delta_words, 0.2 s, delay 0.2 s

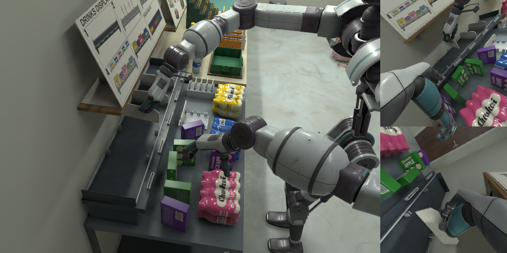R -153 813 1020, -55 83 8, -20 -4 -98, 0, tips 22 49 152, 31 66 154, 7 67 154. L 101 781 680, 0 100 -2, 88 0 -48, 119, tips 21 14 152, 30 -130 154, 6 -130 154. Base. Camera 1089, 3 67 74, 100 -5 0

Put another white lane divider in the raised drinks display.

R left 6 down 37 near 7 ccw 4t505532485i498478489m500489494 L up 1 tipaway 0
